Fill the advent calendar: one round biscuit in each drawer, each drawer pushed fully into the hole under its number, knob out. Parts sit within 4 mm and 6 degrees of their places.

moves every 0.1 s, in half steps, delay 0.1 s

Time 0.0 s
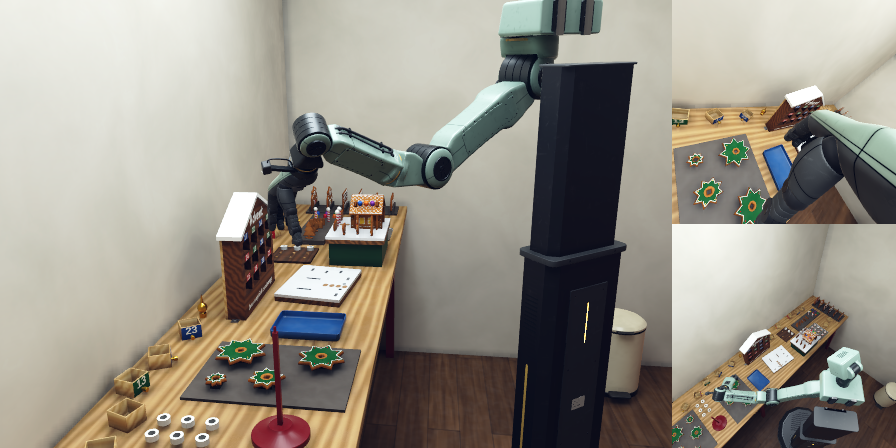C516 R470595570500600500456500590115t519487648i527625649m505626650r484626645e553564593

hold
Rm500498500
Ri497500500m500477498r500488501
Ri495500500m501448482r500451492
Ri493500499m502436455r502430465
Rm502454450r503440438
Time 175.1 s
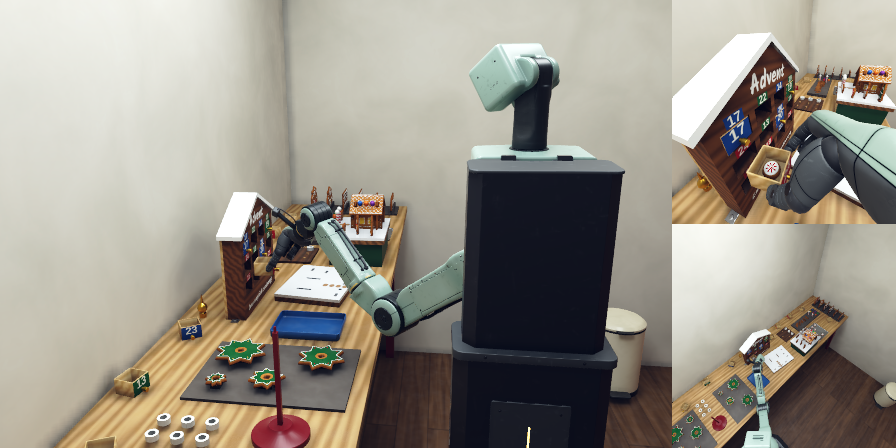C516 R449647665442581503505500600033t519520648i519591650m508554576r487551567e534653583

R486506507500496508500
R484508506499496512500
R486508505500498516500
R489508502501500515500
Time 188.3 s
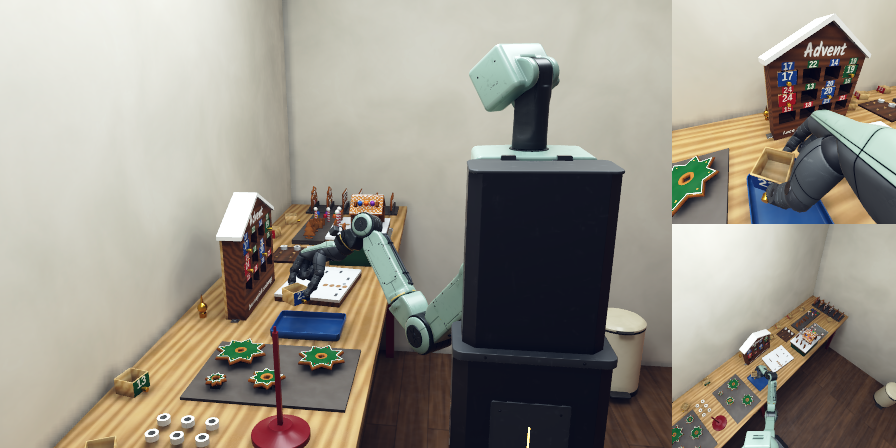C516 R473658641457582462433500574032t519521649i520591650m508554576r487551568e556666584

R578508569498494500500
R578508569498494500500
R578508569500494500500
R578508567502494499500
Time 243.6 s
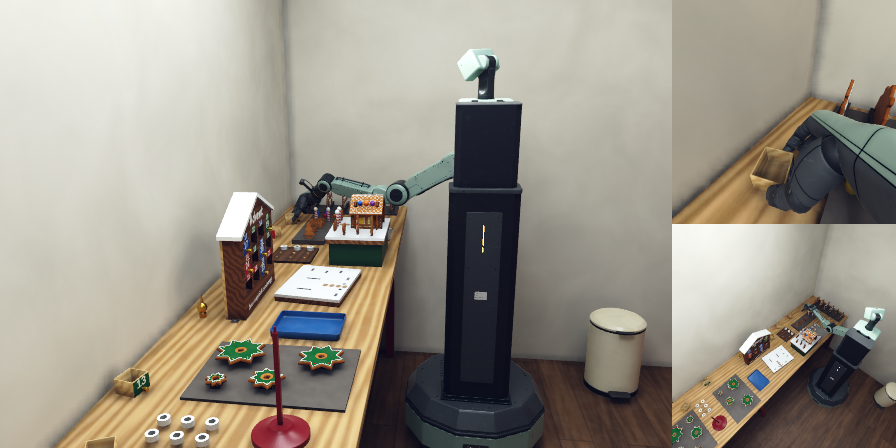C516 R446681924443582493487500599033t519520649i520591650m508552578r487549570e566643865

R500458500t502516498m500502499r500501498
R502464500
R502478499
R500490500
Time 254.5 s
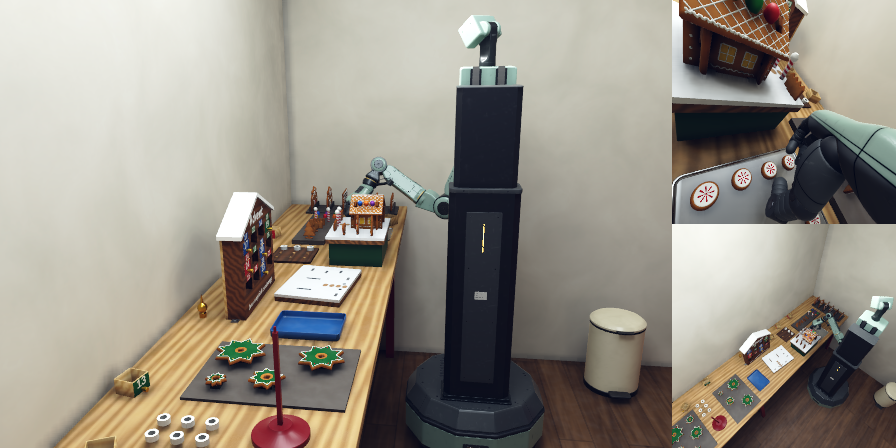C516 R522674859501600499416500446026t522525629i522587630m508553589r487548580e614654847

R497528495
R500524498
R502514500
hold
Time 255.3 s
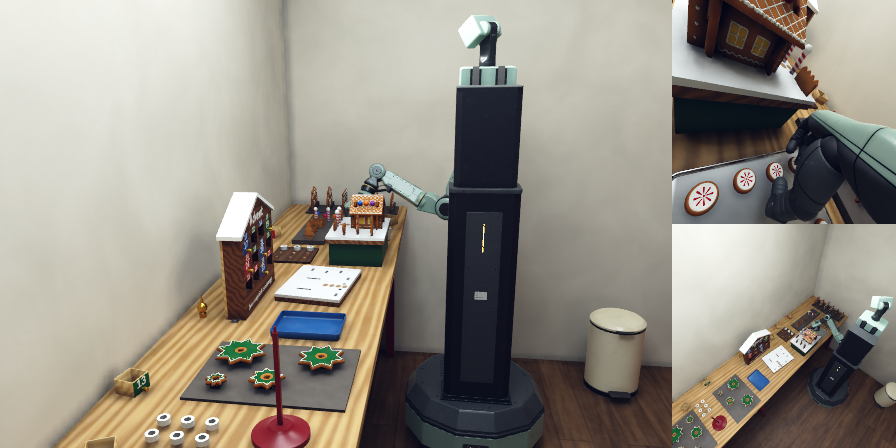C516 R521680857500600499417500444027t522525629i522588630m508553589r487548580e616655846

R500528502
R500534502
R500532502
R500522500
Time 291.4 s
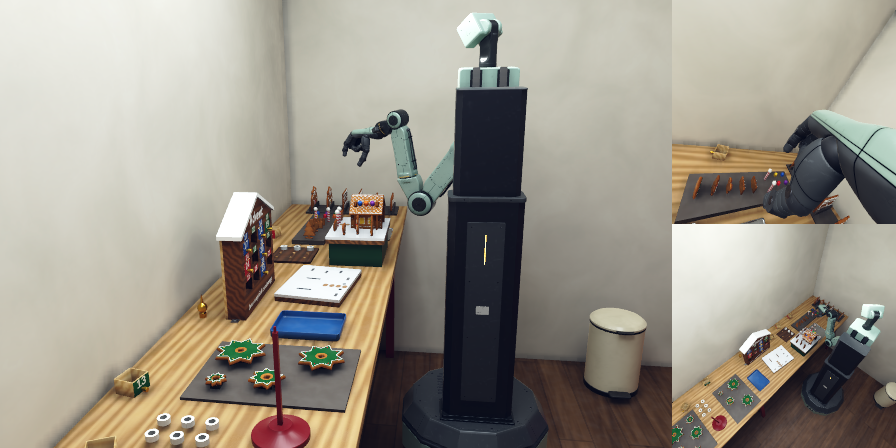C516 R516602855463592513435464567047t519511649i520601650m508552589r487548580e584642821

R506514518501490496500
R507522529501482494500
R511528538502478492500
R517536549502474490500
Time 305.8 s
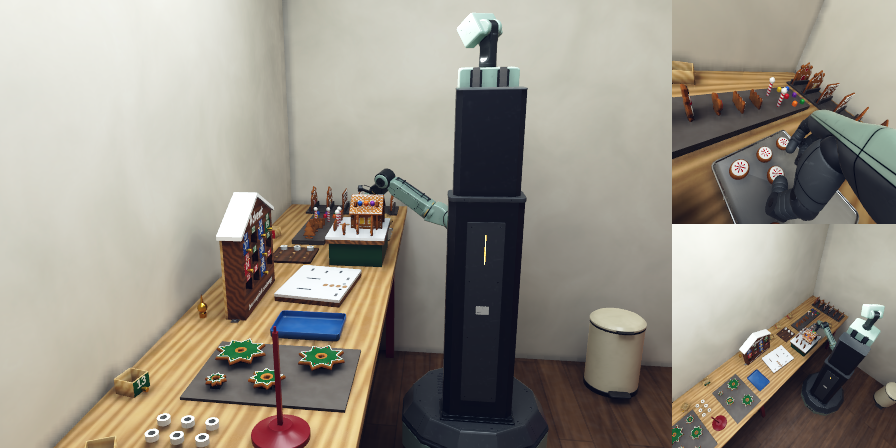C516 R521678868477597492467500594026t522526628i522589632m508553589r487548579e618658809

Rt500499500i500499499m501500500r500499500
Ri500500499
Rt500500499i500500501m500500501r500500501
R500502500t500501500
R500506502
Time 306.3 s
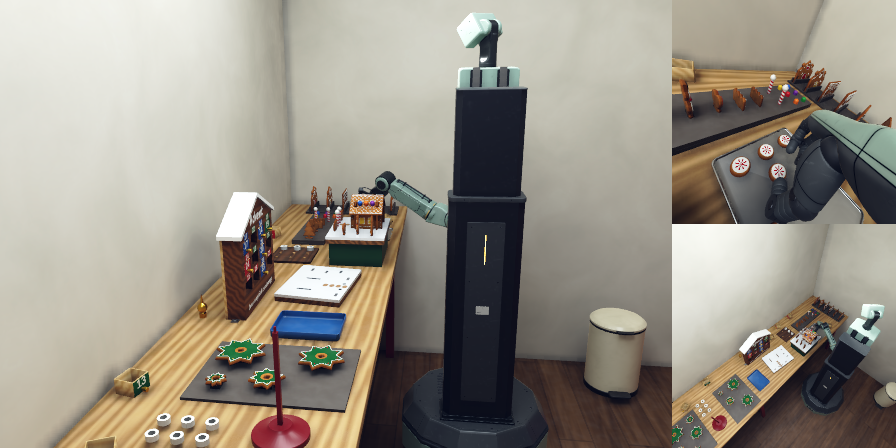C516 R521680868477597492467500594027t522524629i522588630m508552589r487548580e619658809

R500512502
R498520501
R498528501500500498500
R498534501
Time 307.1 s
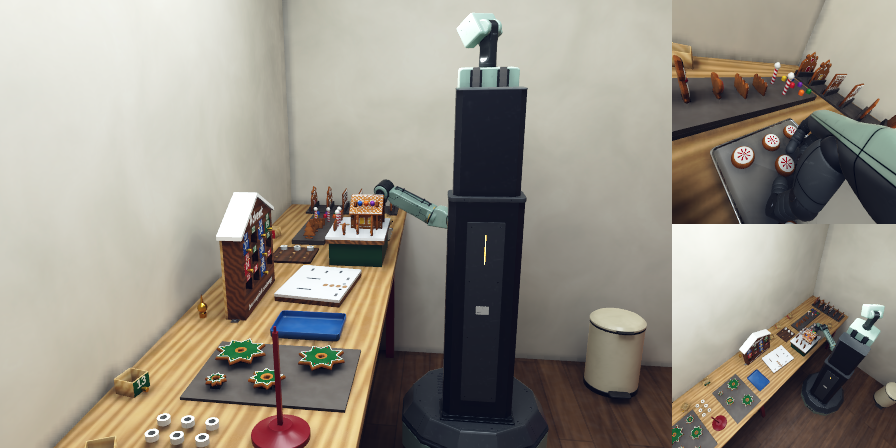C516 R520690869478597492467500594026t522525629i522587631m508553590r487548580e621658808

R502506500498500500500
Rt500502500i500498500
Rt500505500i500495500
R500504498t500509500i501492500
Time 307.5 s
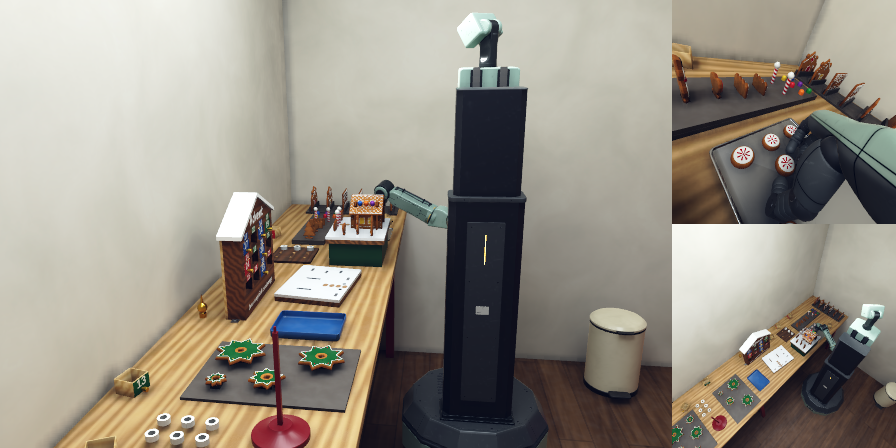C516 R520690869477597492467500594025t522525629i523587630m508553590r487548580e621658808

R500504498t500509500i500495500
Ri501495500
Rt500496500i500499500m500500499r500500499
Rt500497499i500497499m500500496r500500497
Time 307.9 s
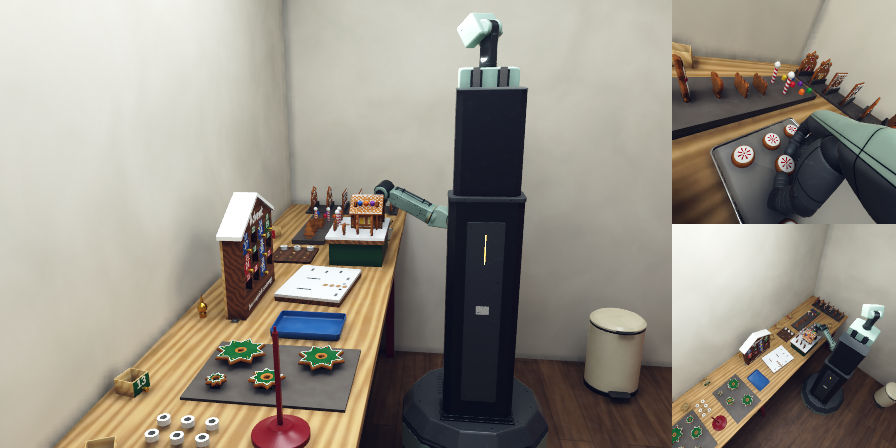C516 R520690869477597492467501594015t522532629i523581630m508553590r487548580e621658808

Rr500500496
Rt500502500i500497500m500500496
Rm500500496r500500496
hold
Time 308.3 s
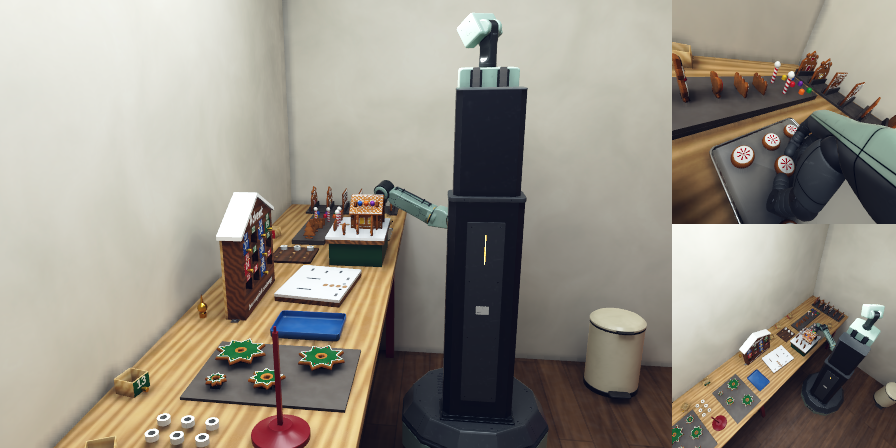C516 R520690869478597491467501594017t522530628i523579630m508553586r487548576e621658808

Ri501497499m500500496r500501497
R500502500
R500500500
R500496500r500501498
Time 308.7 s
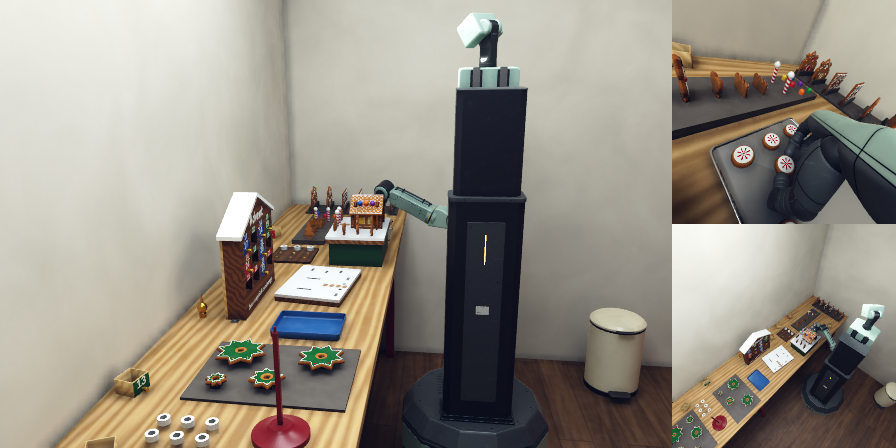C516 R520690869478597492467501594016t523531628i523579630m508553581r487549573e621658808

R500492500i500497499r500501499
R500490500
R500486500m500500501r500500501
R500470500
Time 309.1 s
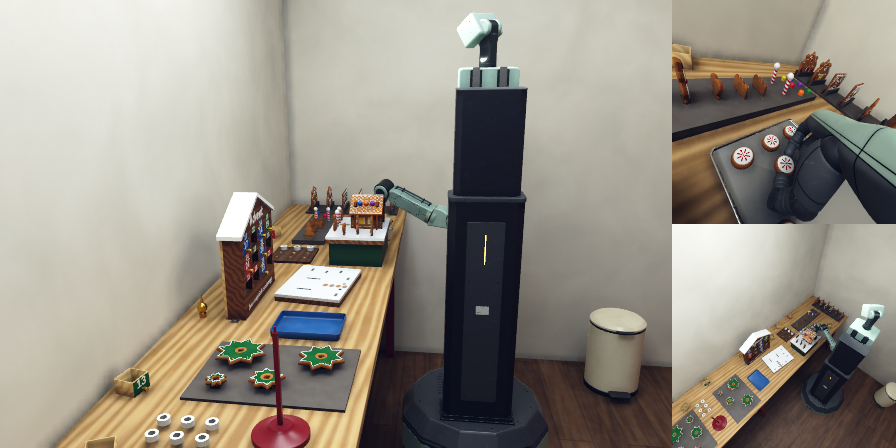C516 R520689869478597491467501594016t523531629i523579630m508553580r487550571e620658808

R503458505500502500500
R514464518500510500500
R527472533500518500500
R538478548500526500500
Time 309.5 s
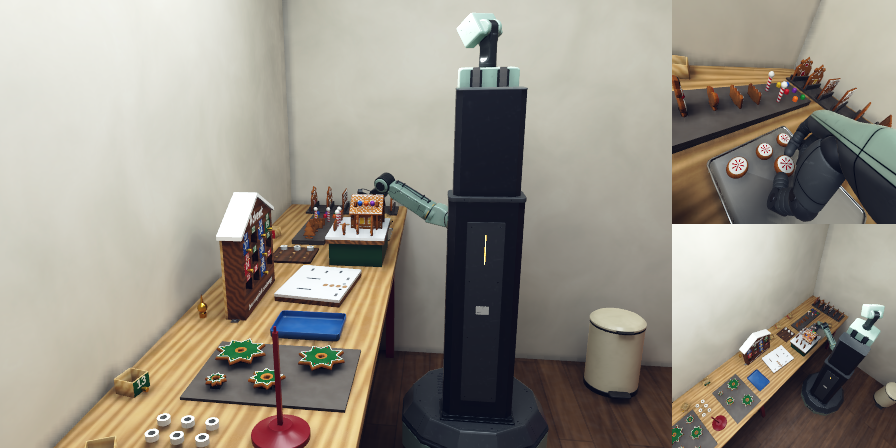C516 R522681871477597492470500595016t523531629i523579630m508553581r487550572e619658809

R547480559500532500500
R552482564500534498500
R552480566500536498500
R550478566500536498500
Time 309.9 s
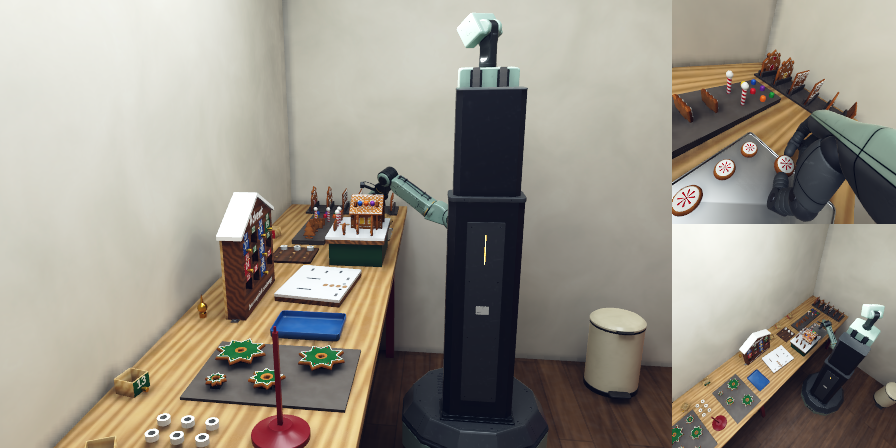C516 R532677883476597498492501600016t523531629i523579630m508553581r487550572e618657812

R552474566500536498500
R552472566500536500500
R552472564502536500500t500502499
R546478557502532499500m500500499r500500499
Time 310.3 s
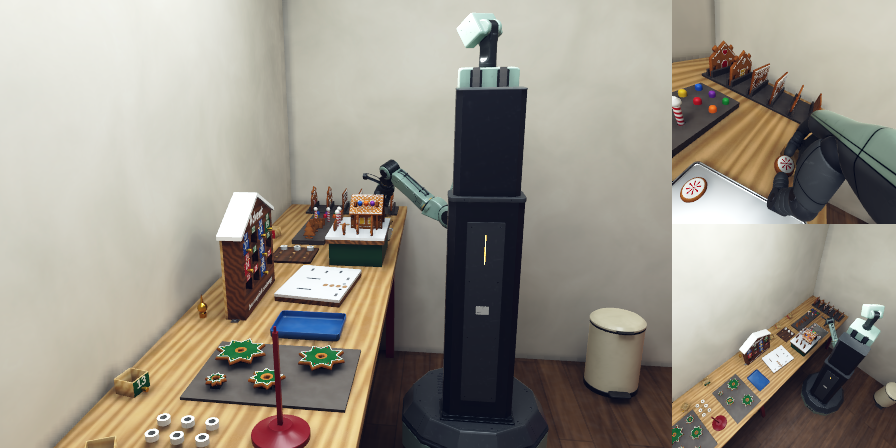C516 R543671898476597504520501598016t523531629i523579630m508553581r487550572e614656817

R536486546500524498500
R521504530500516498500
R511520515500508498500t500500499
R503528505
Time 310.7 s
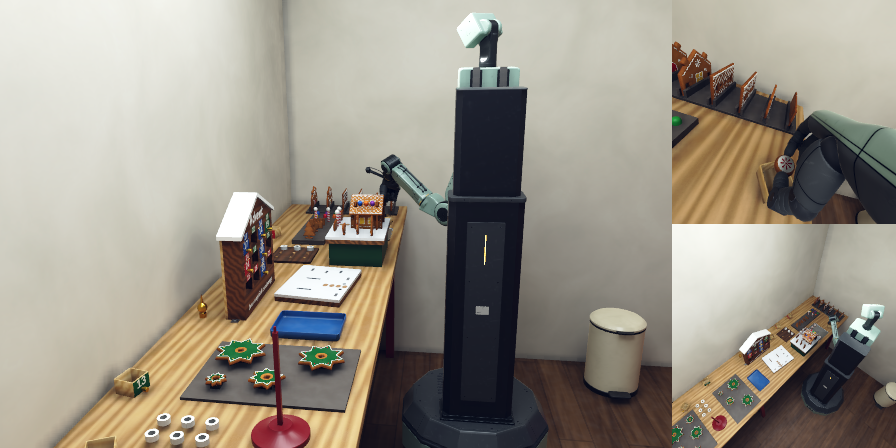C516 R551669909477597509539501592015t523532629i523580630m508553581r487550571e612654822

R502524500m500500501r500500501
R500514498
hold
R500500500500502500500
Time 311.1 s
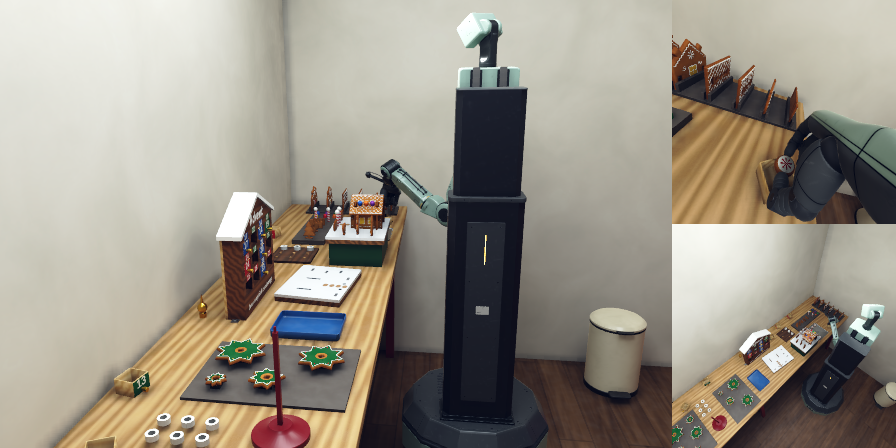C516 R552673910478597509540500592016t523531628i523579630m508553581r487550572e613655821

hold
hold
R498504500
R500508500
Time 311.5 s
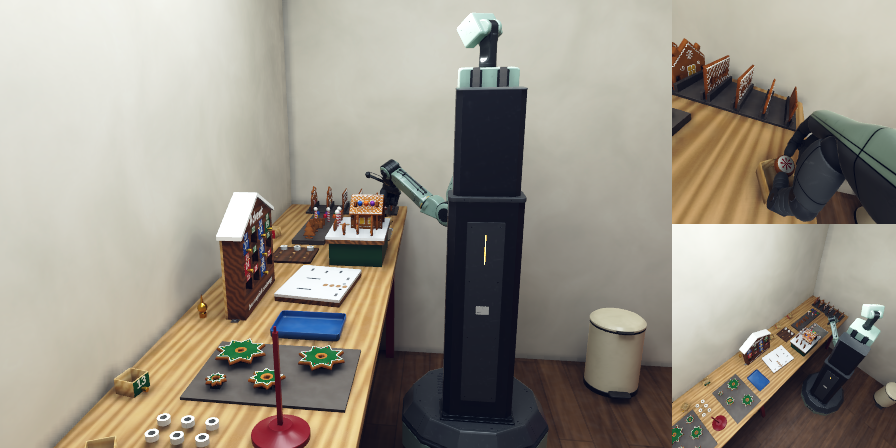C516 R552673910478597509540500591016t523531628i523579630m508553581r487550572e613655821

R501516502
R501522504502500500500
R501524502
R500524500
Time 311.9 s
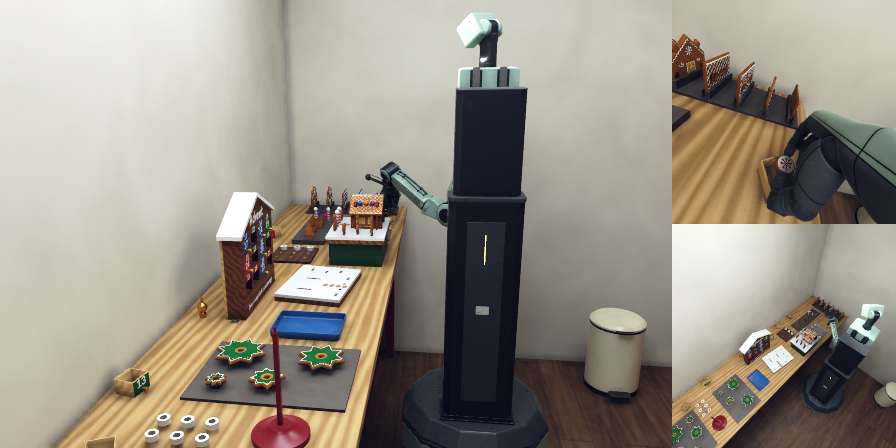C516 R552677910478597510540500591016t523531628i523579630m508553581r487550572e614655821

R500518500
R500510500
R500504500
Ri500498499
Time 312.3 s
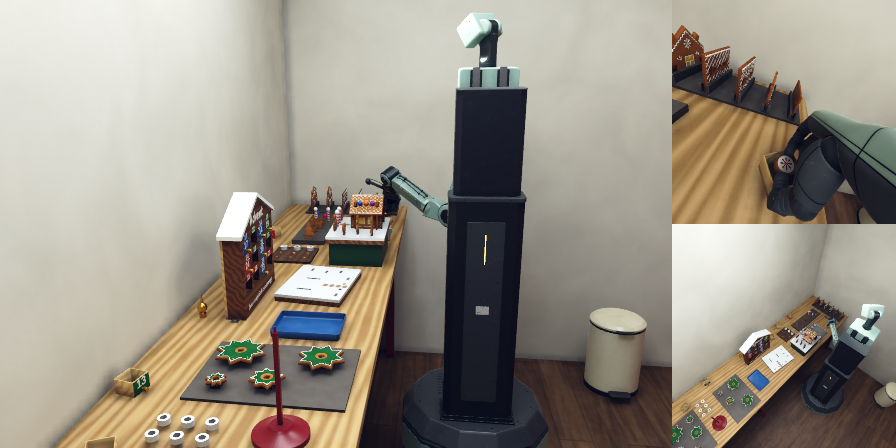C516 R552681910478597510540500591016t523531628i523579630m508553581r487550572e615655820

Ri500499500
R502500500500502500500t500499500i500501500
hold
Rt500498500i500501500
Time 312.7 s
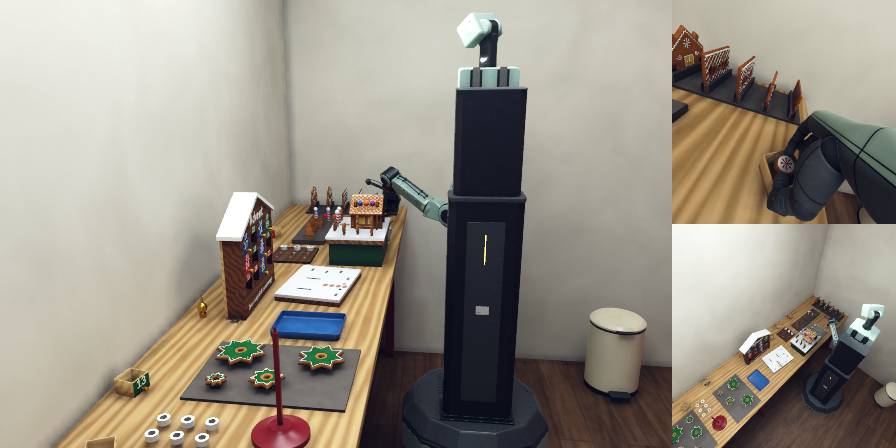C516 R552681910478597510541500591017t523531628i523580631m508553581r487550572e615655819

Ri500501500
Rt500496501i500503500
Rt500498500i500503500m500500501r500500501
Rt500499500i500503500m500500504r500499504
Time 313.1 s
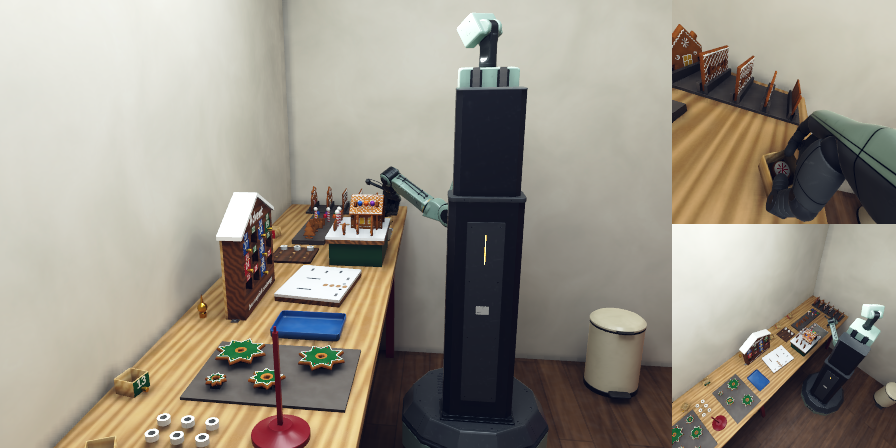C516 R552681910478597510541500591020t523528628i523582631m508553581r487550572e615655820

Rm500500506r500499505
R500496500m500500506r500499505
R500480500
R500464500m500500502r500499502
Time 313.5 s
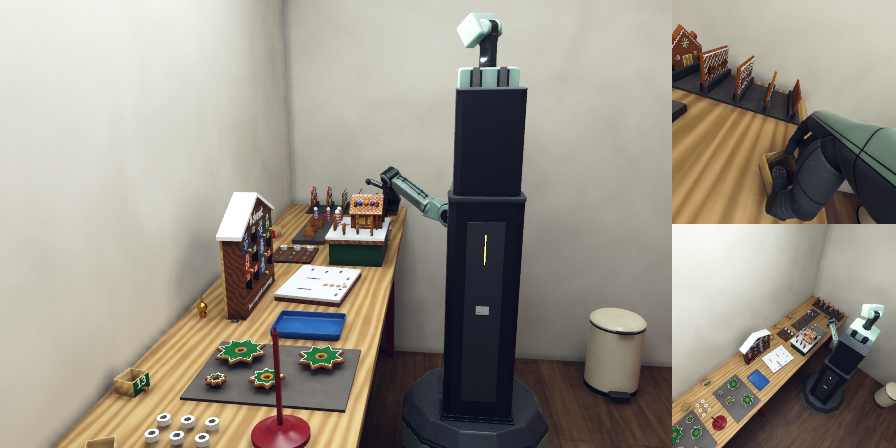C516 R552681910478597510541500591023t523527628i523585631m508552587r487549577e615655820

R500456500
R500458500m500500501r500500501
R500478500
R500494500
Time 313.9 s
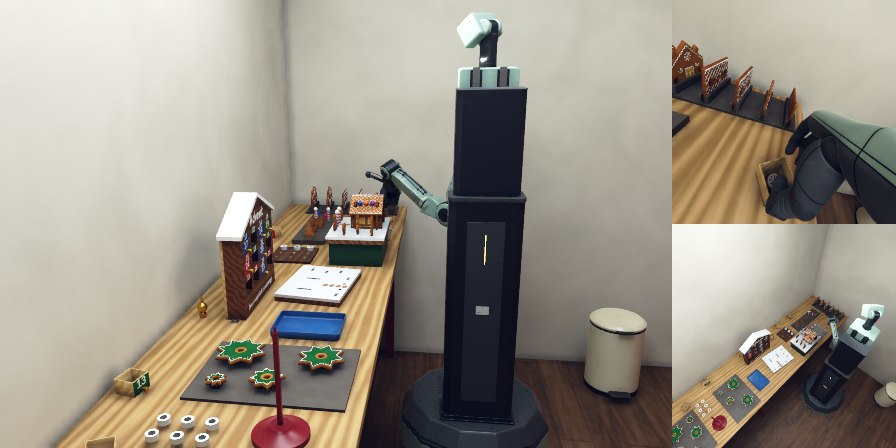C516 R552672910478597510541500591023t523527628i523585631m508552589r487548579e613654822

hold
hold
R498500500t500500502i499502502
Rt500494510i497510512
Rt501481519i496524518
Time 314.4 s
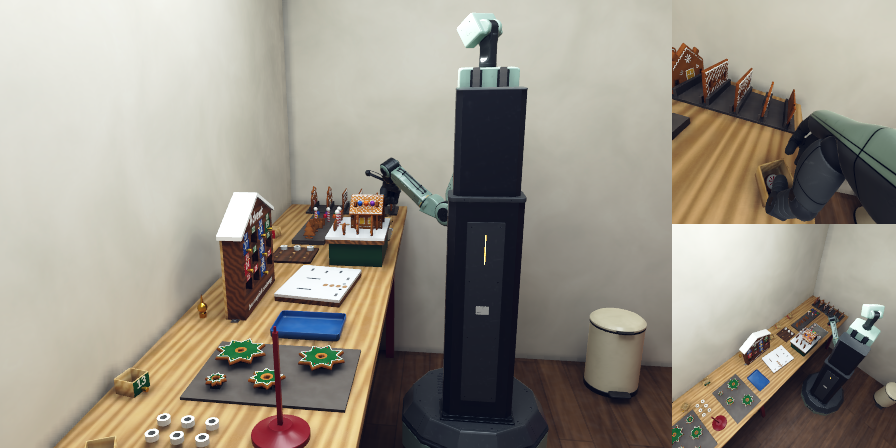C516 R552671910478597510541500591023t523527630i522586632m508552590r487549580e613654822

Rt500468517i498531514
Rt497468509i500524506
Rt497480501
Ri501506499
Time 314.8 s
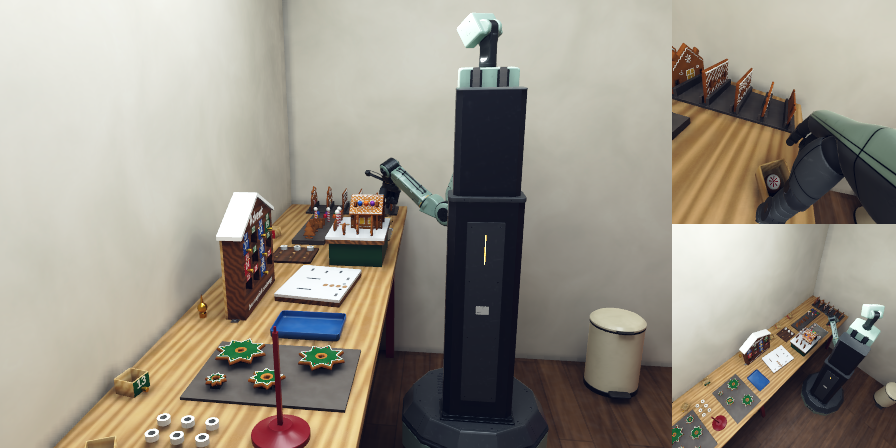C516 R552671910478597510541500591075t521493649i519621649m508552590r487549580e612654822

Rt499497499
Ri500503499
R502500500
hold
Rt500505501i500499500
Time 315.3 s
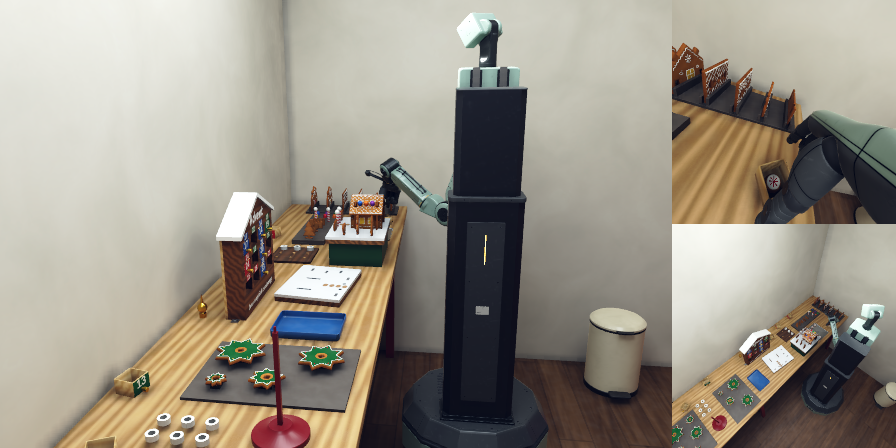C516 R552671910478597510541500591082t520488648i520624649m508552590r487549580e613654822

R502498500500496502500t500509501i500495501
R504498501501494504500t500511501i500492501
R508498502502488507500t500511500i500493500
R512496503504480509500t499511500i499494499
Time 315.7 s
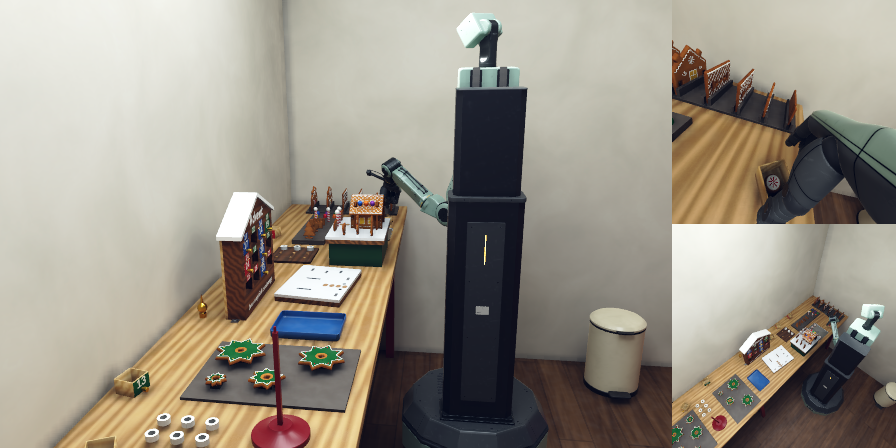C516 R552671910476597510539500592069t520496649i520615651m508552590r487549580e614655822

R517496504503476511500t499511500
R519496505503472513500t500506500i500495499
R519496505502468515500t500504500i500493500
R521496507502468515500t500501500i501500500
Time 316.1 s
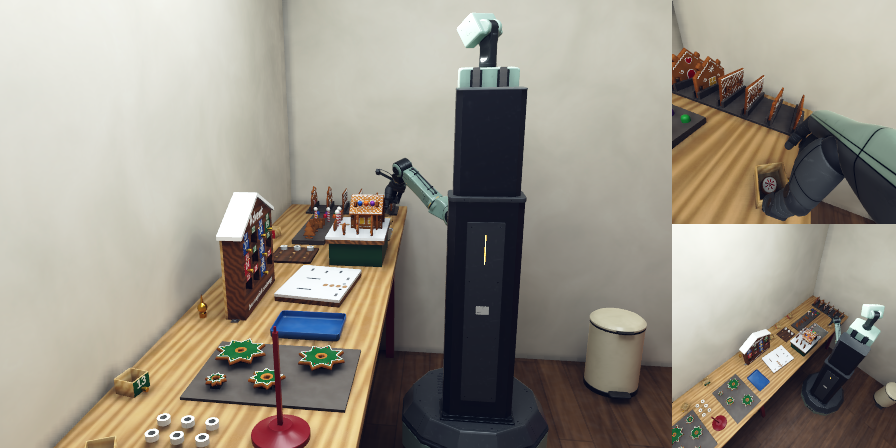C516 R555670911467594507521500598053t519509649i519608650m508552590r487549580e621657818

R521494507502470515500t500506500i500497500m500500497r500500497
R519494507500470516500t500501500i500499500m499500500r500500501
R519494507500470516500i500497500m500500501r500500501
R520494509498470516500t501500500i500500499
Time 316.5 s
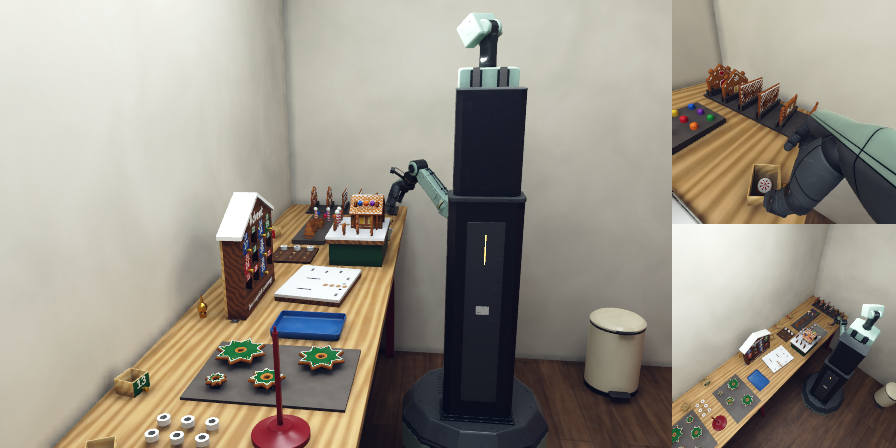C516 R559669912456590498496500600047t519512649i520604650m508553588r487549578e627658816

R518494509496470516500t500505500i500496500m500500498r500500498
R517494508497472514500t500499500i500499500m500500499r500499500
R513500505498478510500i500499500m500500501r500500501
R509506504498484508500t500497500r500500501
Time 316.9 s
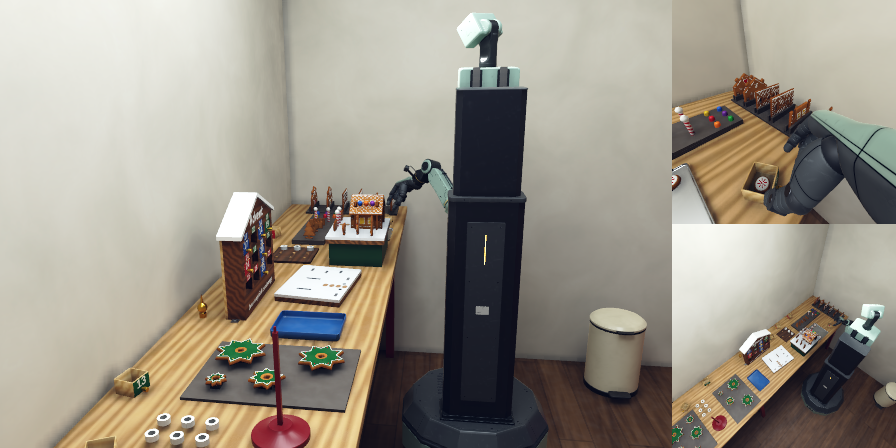C516 R563667913448584485474500596044t520514649i520601650m508552588r487548579e630658820

R506512501499492506500m500500501
R502518500500498502500
R500514500
hold
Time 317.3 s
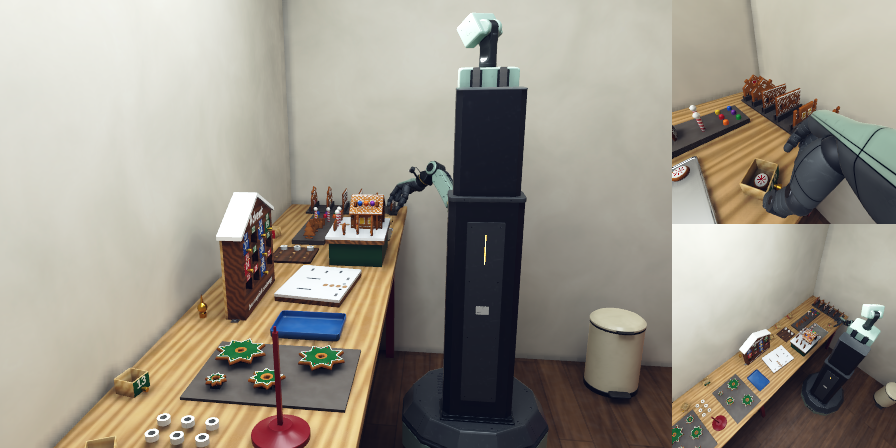C516 R564670914445582481466500594047t520511649i520602650m508552590r487548580e631657821

hold
hold
R493506496
R485514494
R476522490
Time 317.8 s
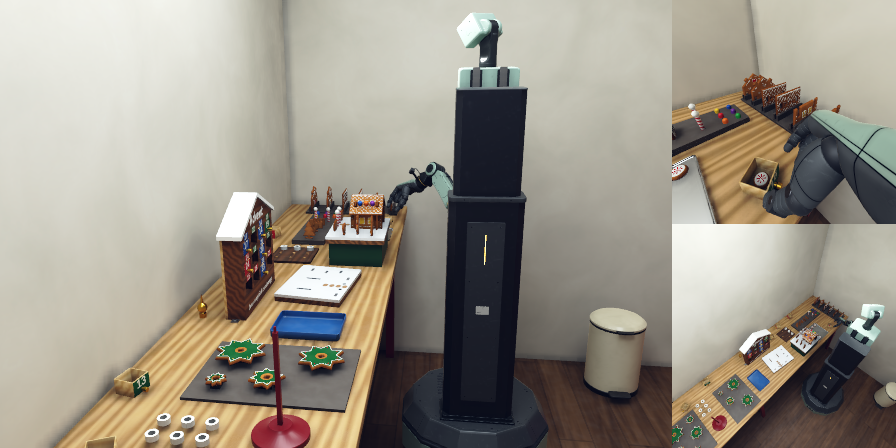C516 R564671914446582481466500594047t520511649i520602650m508552590r487548580e631657820

R470530488500500498500
R479534493
R491534496
R498528500
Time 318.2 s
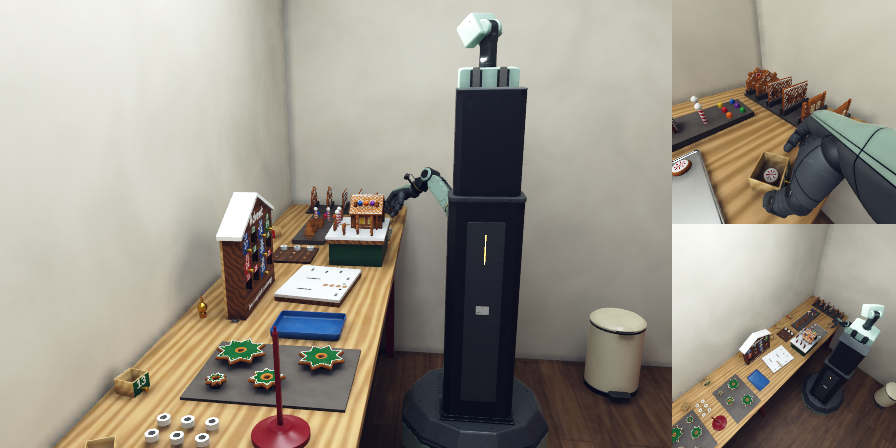C516 R558677912447582480466500594047t520511649i520602650m508552590r487548580e630658818

R500522500
R500512498
hold
hold
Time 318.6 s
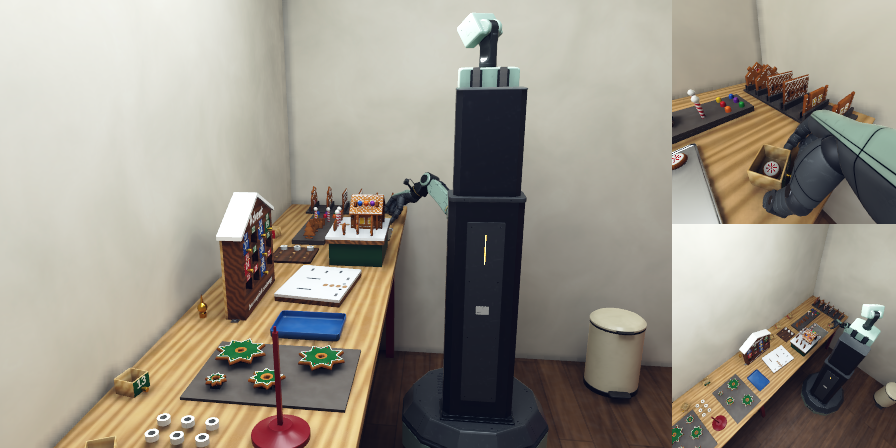C516 R558682911446582481466500594047t520511649i520602650m508552590r487548580e631658817

Rt500502500i500498500
Rt500505500i500494500
Rt500509500i500491500
Rt500511500i500490500
Rt500501500i500498500
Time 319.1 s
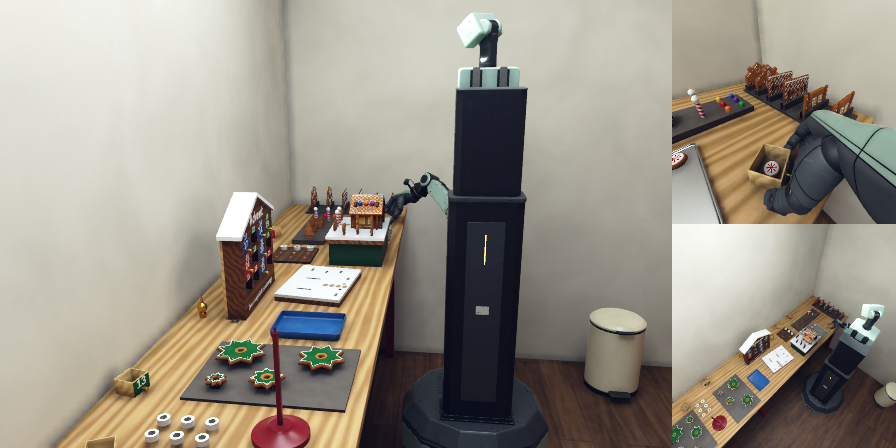C516 R558682911446582481466500594040t520516649i520596650m508552590r487548580e631658817

Rt500506499i501493499m500500498r500500498
Rt501513498i502486498m500499496r500500496
Rt501519497i502482497
Rm500500496r500500496
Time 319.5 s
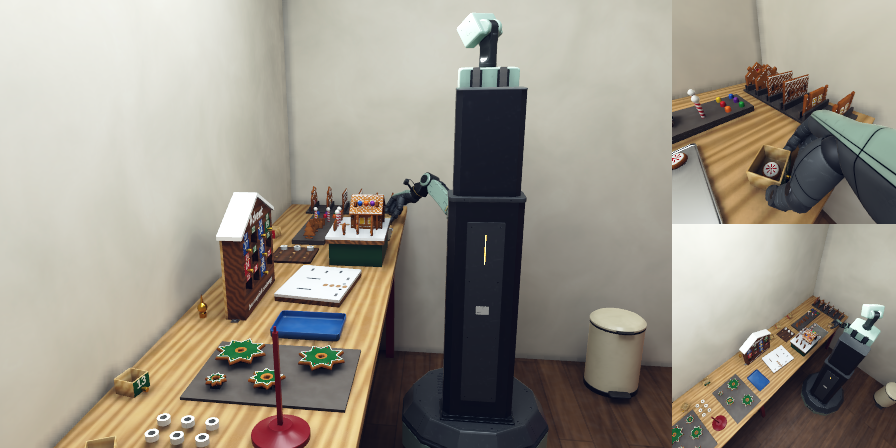C516 R558682911446582481466500594034t520520649i520592650m508552588r487548578e631658817

Rt501519497i502481497m500500496r500500497
Rm500500496r500500497
Rm500500496r500501497
Rt502519497m500500496r500501497
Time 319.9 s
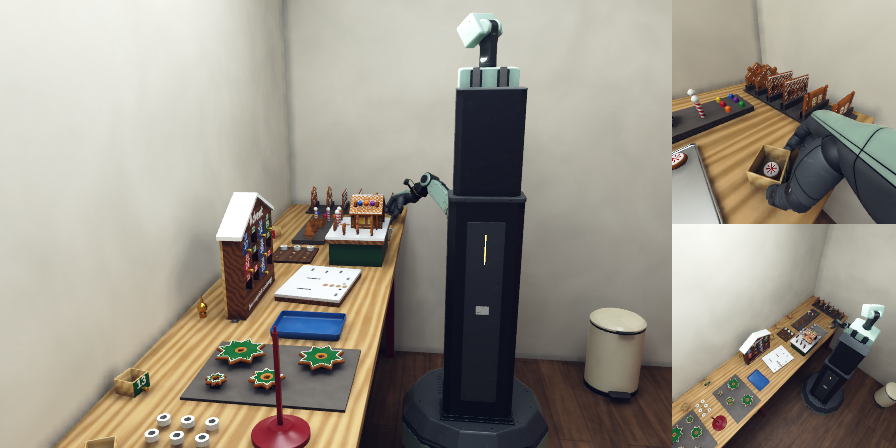C516 R558682911446582481466500594032t519520648i520592650m508552583r487548574e631658817

R500498500
R500492500500500502500m500500497r500501497
R500484500
R500472502m500501498r500501498
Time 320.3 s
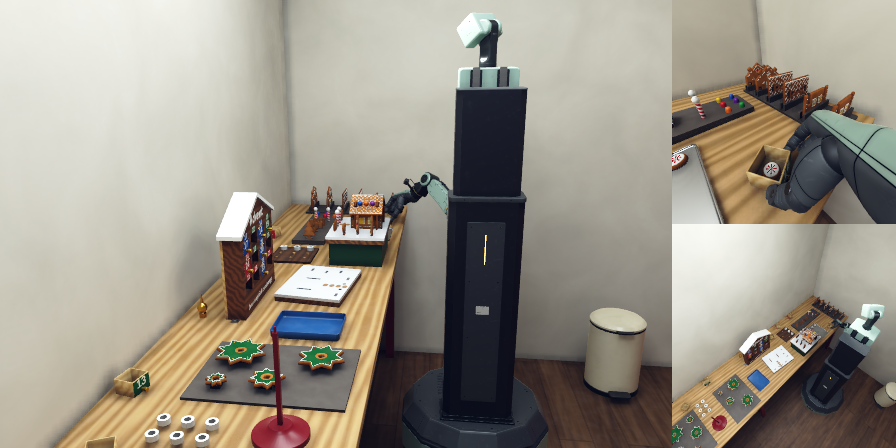C516 R558681911446582481466500594032t520520649i520592650m508552579r487550570e631658817

R500456500r500501498
R502438499m500502499
R508426500
R513414499
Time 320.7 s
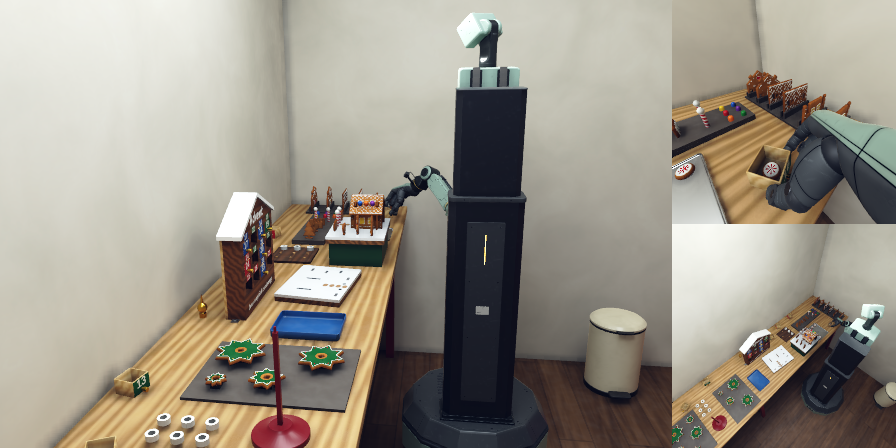C516 R558672911446582481467500594033t520520649i520591650m508553577r487551567e630658819

R515404498498502500500
R515400498
R515402498500502500500
R515402498500502500500
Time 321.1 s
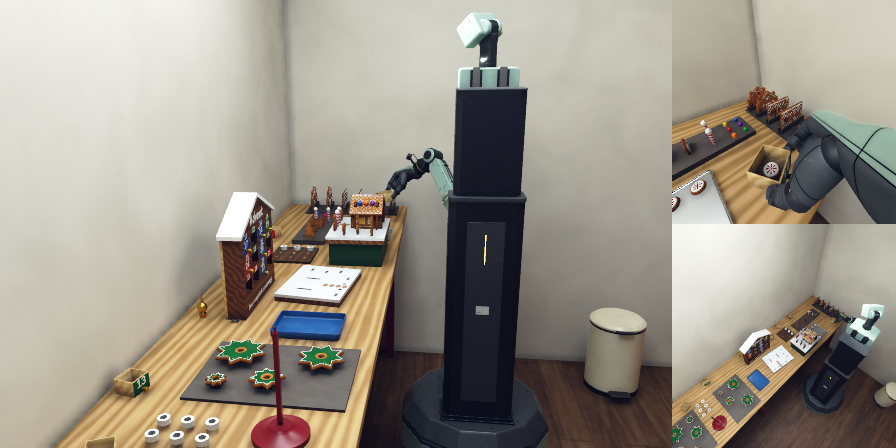C516 R561651911445582481468500595034t520520649i520591650m508554576r487551567e628656827

R515402498
R513408499498502500500
R511420498
R509436498
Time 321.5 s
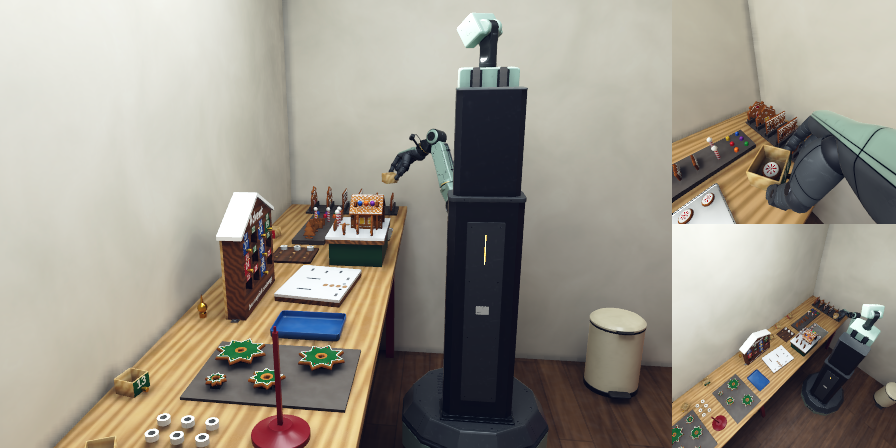C516 R564630910445582483470500595034t520520649i520591650m508554576r487551567e625651839

R507450498500500502500
R504466499
R504478501500500500500
R502490500
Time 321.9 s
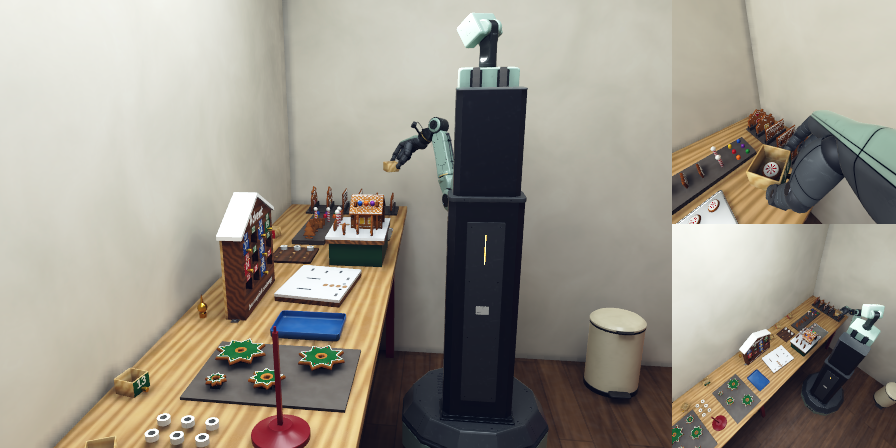C516 R566619910444581483471500596034t520520649i520591650m508554576r487551567e623647847

hold
hold
B496500500
B486500499
